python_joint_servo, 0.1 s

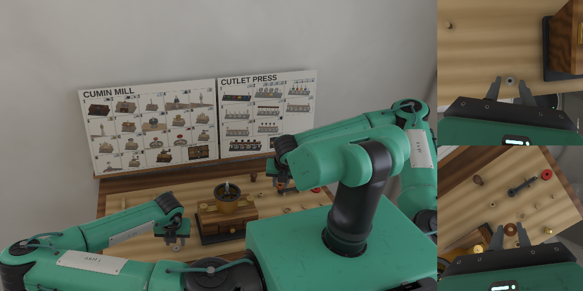R joints 109 32 -109 118 -100 81 110, 544 -126 161, 31 -14 -94, -42 -91 0, 29. L joints 85 65 -101 129 -113 70 50, 480 271 50, 24 -8 -97, -30 -95 0, 40. Torso joints 645. Camera -290 343 932, 80 -23 -55, -27 -96 0
right.servo_j([1.902, 0.567, -1.910, 2.058, -1.737, 1.414, 1.921])
right.gripper.move(0.029)
left.servo_j([1.484, 1.142, -1.760, 2.248, -1.966, 1.219, 0.872])
left.gripper.move(0.040)
torso.move(0.645)

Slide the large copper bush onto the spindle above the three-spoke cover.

right.servo_j([1.931, 0.451, -1.859, 2.001, -1.661, 1.450, 1.963])
right.gripper.move(0.000)
left.servo_j([1.484, 1.143, -1.760, 2.248, -1.967, 1.217, 0.872])
